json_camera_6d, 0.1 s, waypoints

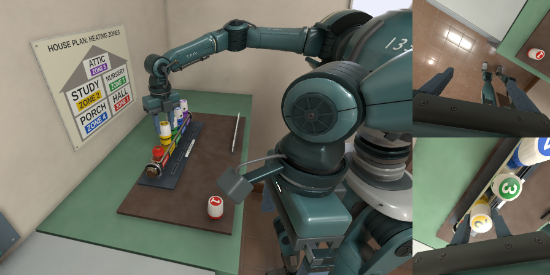R -143 -33 741, -1 84 54, 79 -33 52, 40. L 106 144 301, 0 84 54, -7 -54 84, 110. Base. Camera 520, 0 -84 -54
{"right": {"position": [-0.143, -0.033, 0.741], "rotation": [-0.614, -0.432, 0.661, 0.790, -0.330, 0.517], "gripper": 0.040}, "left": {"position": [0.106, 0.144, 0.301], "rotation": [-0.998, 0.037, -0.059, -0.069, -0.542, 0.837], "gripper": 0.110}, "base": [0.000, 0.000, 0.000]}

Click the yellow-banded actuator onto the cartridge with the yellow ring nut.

{"right": {"position": [-0.144, -0.029, 0.743], "rotation": [-0.614, -0.430, 0.661, 0.789, -0.337, 0.514], "gripper": 0.031}, "left": {"position": [0.106, 0.144, 0.301], "rotation": [-0.998, 0.037, -0.059, -0.070, -0.542, 0.837], "gripper": 0.110}, "base": [0.000, 0.000, 0.000]}
